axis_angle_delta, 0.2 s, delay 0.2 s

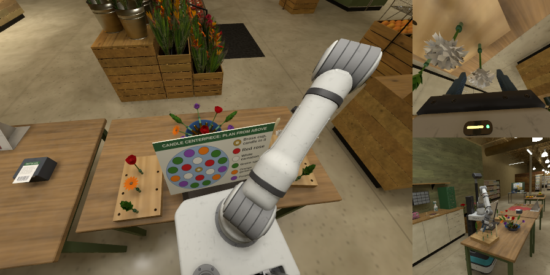R 341 -520 179, -32 -28 -91, 65 -76 0, 70. Base. Head -14 54. Camera -5 132 830, 57 -14 -81, -24 -97 0

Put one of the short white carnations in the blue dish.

position: -0.1 -0.1 -0.4; gripper: 6.4
base: 0.0 0.0 0.0
